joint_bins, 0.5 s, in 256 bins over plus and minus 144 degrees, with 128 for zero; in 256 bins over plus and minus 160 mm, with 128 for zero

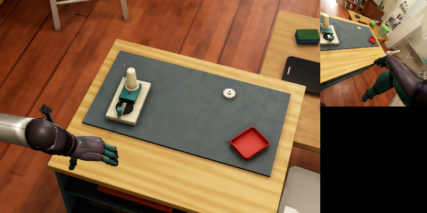R joints 11 -4 -14 105 19 45 -34, 464 -119 267, 0 0 -100, 100 0 0, 96, tips 15 -12 123, 21 106 124, 4 106 125, -13 107 122, -28 104 102. Torso joints 661. Base. Camera 388 -923 1555, 20 57 -80, 95 -33 0

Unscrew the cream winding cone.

128 128 128 128 128 128 128 255 128 128 128 128 128 128 128 128 128 128 128 128 128 128 128 128 184 27 142
